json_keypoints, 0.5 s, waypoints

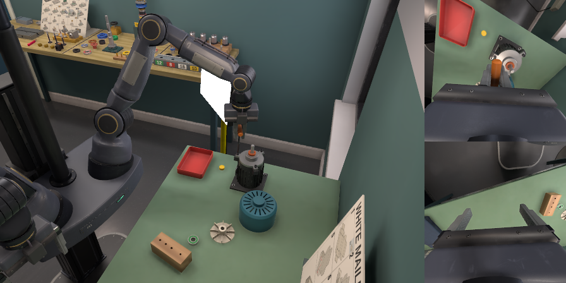R 318 -289 1082, 0 0 -100, 0 100 0, 110. L 444 415 1042, -1 0 -100, 84 54 0, 15. Camera 841 -414 1751, -41 66 -63, 85 52 0
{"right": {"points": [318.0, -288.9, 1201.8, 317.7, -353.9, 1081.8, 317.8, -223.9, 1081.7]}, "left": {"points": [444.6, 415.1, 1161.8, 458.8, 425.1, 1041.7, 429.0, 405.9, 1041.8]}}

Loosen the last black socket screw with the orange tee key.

{"right": {"points": [317.9, -288.8, 1201.8, 317.7, -353.8, 1081.8, 317.7, -223.8, 1081.7]}, "left": {"points": [444.0, 415.6, 1162.0, 451.8, 410.2, 1042.0, 435.5, 421.8, 1042.1]}}
